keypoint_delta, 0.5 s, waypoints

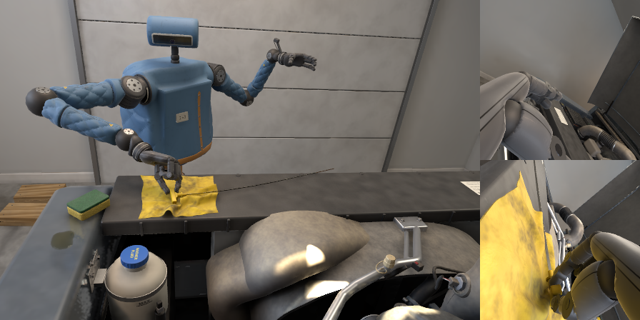R -171 552 862, 30 68 -67, 92 -38 3, 0, tips 11 35 122, 24 58 125, 6 45 63, -14 43 56. L 318 291 1638, 9 7 -99, -99 7 -9, 96, tips 17 13 122, 29 -106 124, 6 -107 125, -18 -107 121. Camera 578, 3 45 89, 100 -7 0

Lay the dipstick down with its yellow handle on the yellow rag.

R500500500485506499515493500t503490500i501511500m500500506r500497507 L500500500500500500500500500
